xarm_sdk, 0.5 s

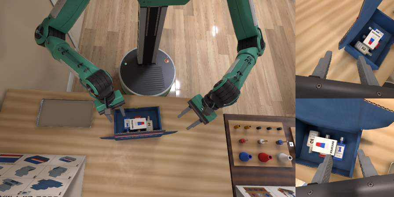R 630 -275 1032, 41 19 -89, 34 -94 -4, 50. L 695 13 1077, 30 -57 -76, -88 -47 1, 50. Base. Camera 821 -217 1791, -32 11 -94, 13 99 7
right.set_servo_cartesian([629.7, -275.0, 1031.8, -177.4, -26.5, 18.9])
right.set_gripper_position(384)
left.set_servo_cartesian([694.7, 13.1, 1077.2, 179.5, -40.1, -61.9])
left.set_gripper_position(390)
base.move(0.0, 0.0, 0.0)

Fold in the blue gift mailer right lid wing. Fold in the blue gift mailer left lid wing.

right.set_servo_cartesian([668.2, -357.8, 1069.4, -178.6, -37.8, 48.9])
left.set_servo_cartesian([695.4, 13.4, 1076.7, 179.5, -40.1, -61.8])
base.move(0.0, 0.1, 0.0)
